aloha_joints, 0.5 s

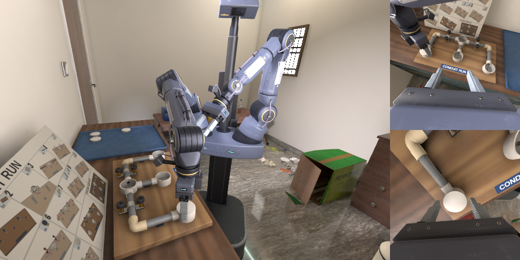R joints -9 66 14 54 -34 71 -67, 622 -64 63, -1 0 -100, -99 -11 1, 73. L joints -68 20 -26 125 -34 8 30, 383 -75 222, 51 -47 -72, -67 -74 1, 60. Torso joints 533. Base. Camera 1032 40 478, -91 -19 -36, -22 97 4
[-1.188, 0.345, -0.461, 2.179, -0.590, 0.134, 0.519, 0.54, -0.149, 1.144, 0.241, 0.939, -0.595, 1.240, -1.176, 0.66, 0.533, 0.000, 0.000, 0.000]

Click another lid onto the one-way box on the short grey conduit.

[-1.188, 0.346, -0.461, 2.180, -0.590, 0.134, 0.520, 0.54, -0.061, 0.928, 0.236, 1.196, -0.579, 1.184, -1.163, 0.66, 0.533, 0.000, 0.000, 0.000]
